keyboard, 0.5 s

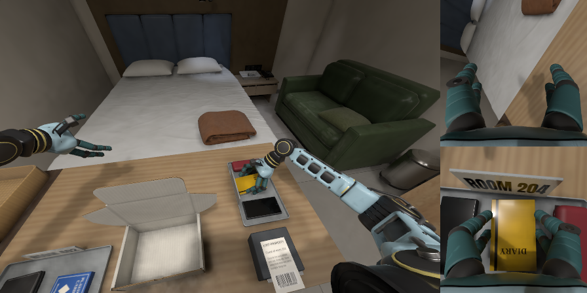R 121 561 345, -55 82 -15, -27 0 96, 65, tips 19 -41 131, 19 40 131, -19 45 131, -19 -47 131. L -435 323 376, 4 58 81, 58 65 -49, 112, tips 19 66 131, 19 -66 131, -19 -66 131, -19 66 131. Base. Camera 1370, 0 70 71, 100 0 0

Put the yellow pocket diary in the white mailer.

R> r55 middle 0 -5 -2 ring 0 3 -1
